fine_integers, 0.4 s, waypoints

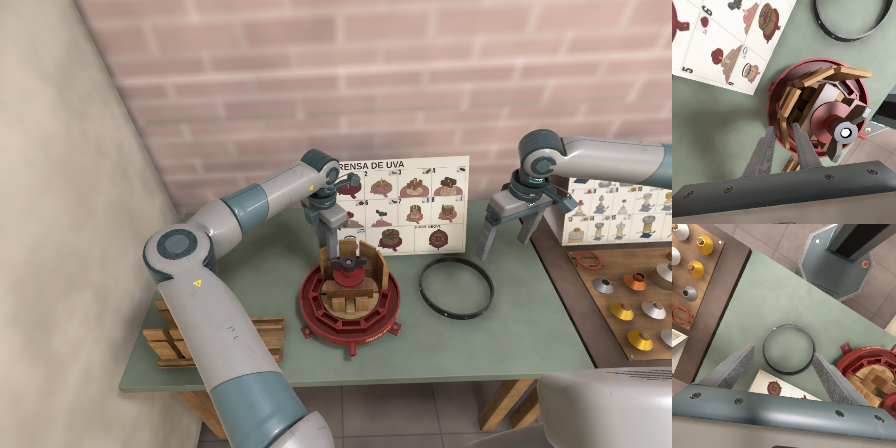R 546 -210 248, 0 0 -100, -24 97 0, 108. L 673 191 182, 0 0 -100, -88 -48 0, 32. Base. Camera 30 228 925, 70 -7 -71, -15 -99 -5
54641,-21006,24842,-3755,31179,14,10754,67277,19073,18173,26966,-16018,-10,3200,0,0,0

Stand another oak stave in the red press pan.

54640,-21031,24832,-3755,31180,10,10754,67216,19036,19122,26972,-16030,-5,3210,-3,-4,1
